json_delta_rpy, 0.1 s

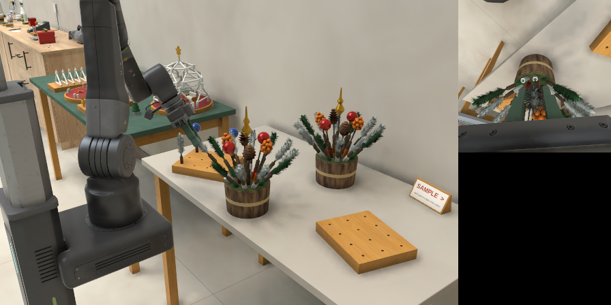R 370 74 230, 33 -38 -86, 63 77 -10, 25. Base. Camera -312 -1103 756, 52 76 -39, 82 -57 -3

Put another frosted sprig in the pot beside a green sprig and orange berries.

{"arm": {"position": {"x": 3.3, "y": -4.2, "z": -6.5}, "rotation": {"roll": 0.2, "pitch": 0.1, "yaw": 0.0}, "grip": 0.21}}
